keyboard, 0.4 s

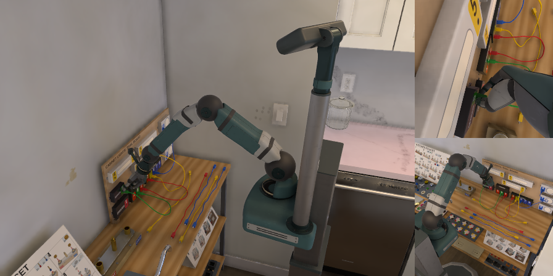R -366 947 1297, -74 59 -32, 30 71 64, 2, tips 14 35 124, 16 60 126, 7 45 63. Camera 1940, 0 47 89, 100 0 0

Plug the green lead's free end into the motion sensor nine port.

> d26 r13 w5 i1 z14 thumb 0 -10 0 index -1 10 -1 middle 0 -2 5
